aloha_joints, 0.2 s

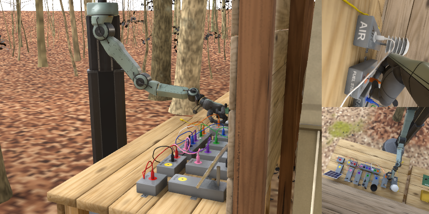R joints -64 33 50 -52 -32 -11, 539 634 74, 86 -8 -51, 9 100 -1, 1, tips 22 41 129, 25 67 131, 8 54 76, -13 52 68. Torso joints 688. Base. Camera 2398 -20 625, -96 16 -23, 17 99 -2
[-1.110, 0.584, 0.875, -0.913, -0.559, -0.191, 0.01, 0.022, 0.041, 0.129, 0.025, 0.067, 0.131, 0.008, 0.054, 0.076, -0.013, 0.052, 0.068, 0.688, 0.000, 0.000, 0.000]

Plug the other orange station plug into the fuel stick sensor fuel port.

[-1.100, 0.573, 0.891, -0.881, -0.537, -0.185, 0.00, 0.024, 0.058, 0.120, 0.028, 0.050, 0.121, 0.008, 0.054, 0.076, -0.013, 0.051, 0.069, 0.688, 0.000, 0.000, 0.001]
